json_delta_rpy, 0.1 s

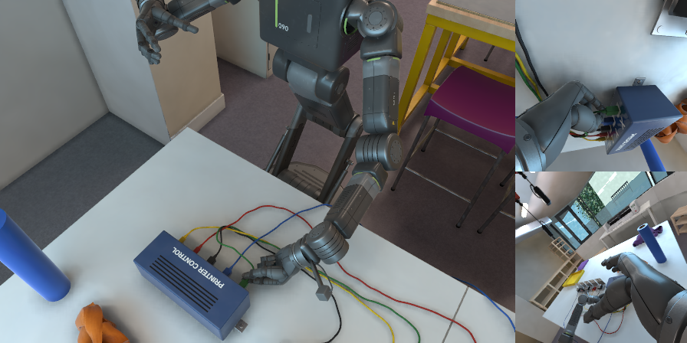R 434 -67 428, -4 98 -18, 99 6 9, 96, tips 15 -12 123, 21 106 124, 4 106 125, -13 107 122, -28 104 102. L 643 303 42, 70 -70 -12, 14 -3 99, 0, tips 10 -47 120, 16 -54 125, 7 -45 63, -10 -43 56, -22 -42 51. Base. Camera 915 598 953, -46 -42 -78, -64 76 -3

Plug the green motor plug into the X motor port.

{}
